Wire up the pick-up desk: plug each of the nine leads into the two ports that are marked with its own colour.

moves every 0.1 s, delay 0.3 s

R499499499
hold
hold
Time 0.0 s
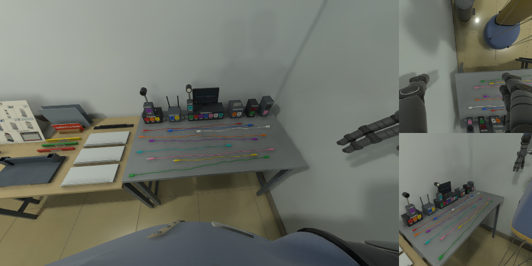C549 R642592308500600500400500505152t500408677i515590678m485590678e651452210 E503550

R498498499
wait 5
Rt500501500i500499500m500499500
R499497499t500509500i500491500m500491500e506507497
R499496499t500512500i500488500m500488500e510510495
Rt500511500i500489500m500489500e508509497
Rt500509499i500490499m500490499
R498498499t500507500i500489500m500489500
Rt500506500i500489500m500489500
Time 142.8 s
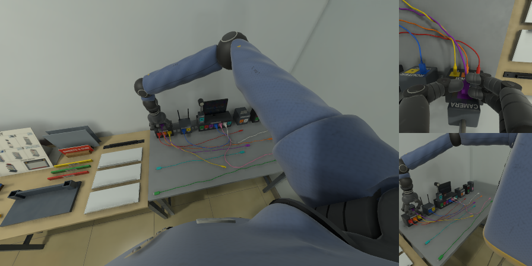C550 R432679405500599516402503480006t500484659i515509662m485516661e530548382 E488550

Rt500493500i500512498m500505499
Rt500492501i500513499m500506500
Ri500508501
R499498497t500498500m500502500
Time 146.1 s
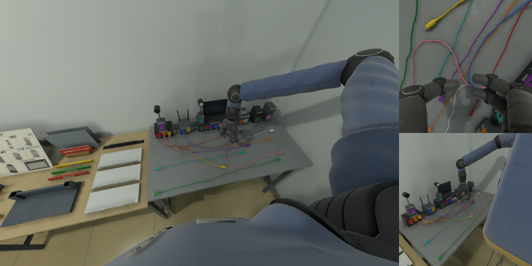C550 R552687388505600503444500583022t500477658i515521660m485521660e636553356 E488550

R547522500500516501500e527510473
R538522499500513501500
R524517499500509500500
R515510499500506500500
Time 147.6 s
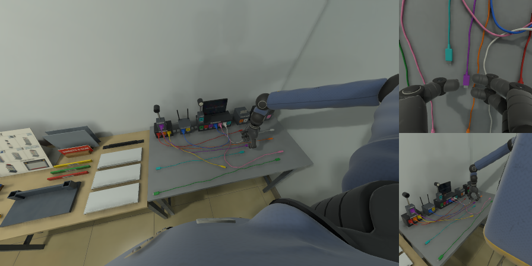C550 R586701389503600500479500598022t500477658i515521660m485521660e659559335 E488550

R505515502500501502500
R506520501500501502500
R504517502500500502500
R501513499
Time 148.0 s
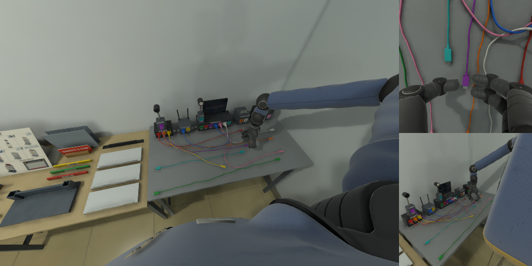C550 R587701389502600500479500598022t500477658i515521660m485521660e659558335 E488550

R499507499
hold
R500500499
hold
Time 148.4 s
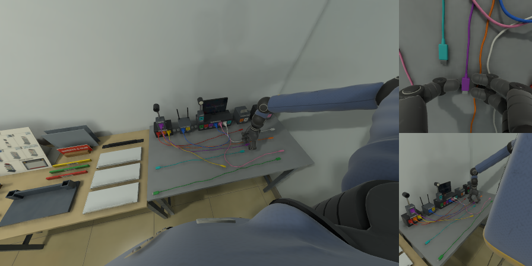C550 R588708390500600500480500598022t500477658i515521660m485521660e659562334 E488550

Rt500505500i500495500m500495500
hold
R499498499i500495500
Rt500503500i500495500m500495500
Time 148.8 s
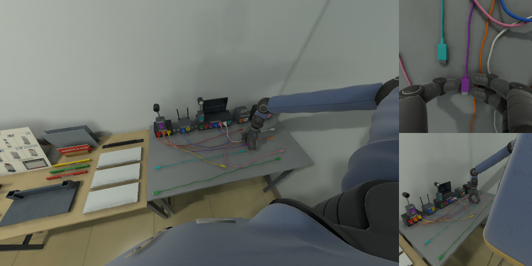C550 R588709390500600500480500598022t500477658i515521660m485521660e659562334 E488550

Rt500503500i500495500m500495500
Ri500495500
Rt500500499i500499499m500500499
Rt500502498i500498498m500499499
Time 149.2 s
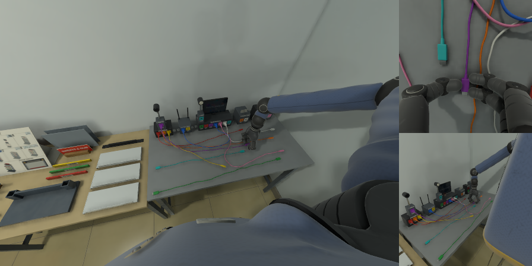C550 R588709390500600500480500598011t500482658i515515660m485516660e659562334 E488550

Rt500504497i500496497m500497498
Rt500505497
R503498495t500506497i500494497m500495498
R508496489
R512497486
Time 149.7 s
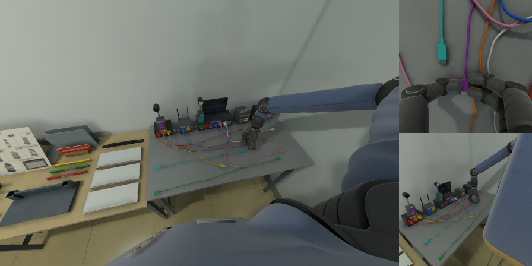C550 R588709390500600500480500598010t500482658i515514660m485515660e659562334 E488550

R511499487
R507501490t500503498i500497498m500498499
Rt500500499i500500501m500499500
Rt500498500i500502500m500502500
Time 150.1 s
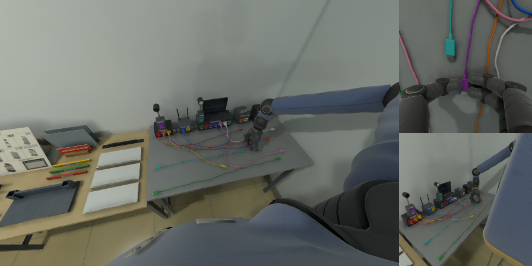C550 R592708386500600500480500598010t500482658i515514660m485514660e662562331 E488550

Rt500497500i500503500m500503500
Rt500495500i500505499m500505500
Ri500506499m500506500
Rt500498500i500505500
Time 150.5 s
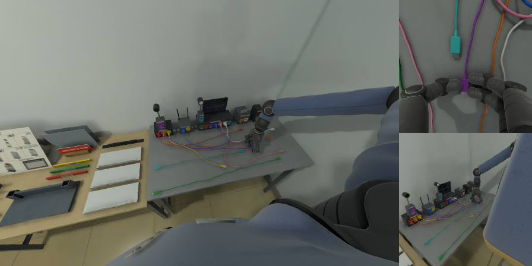C550 R593709385500600500480500598011t500481658i515515661m485515660e664562329 E488550

hold
R499498499
hold
R498496499
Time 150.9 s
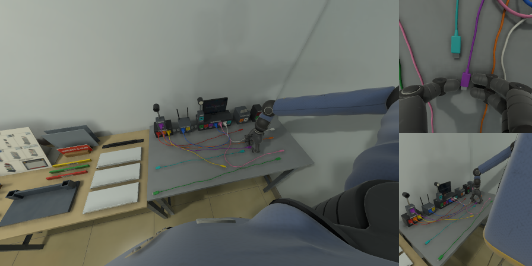C550 R593709385500600500480500598021t500477658i515521660m485521660e664562329 E488550

R497493498e499497501
R496490498e499496501
R495490498e500495501
R495492498e500500500
